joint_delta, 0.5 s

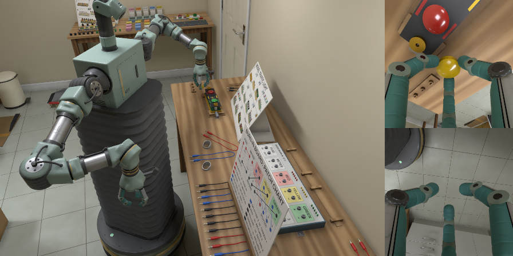R joints 15 74 -30 131 106 -112 157, 302 -383 107, -2 -2 -100, 29 -96 2, 35, tips 0 -25 147, 22 13 147, -22 13 147. L joints 79 108 -108 111 -118 74 -93, 205 582 95, 0 0 -100, 23 -97 0, 31, tips 0 23 146, 21 -12 146, -20 -11 147. Torso joints 432. Base. Camera 838 -1031 1016, -33 74 -58, 93 37 -4

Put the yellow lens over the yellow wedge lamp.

R499501501502500501500499i500500500m500500500 L479369581496476574469485t500494498i492504496m509505496 B500500500
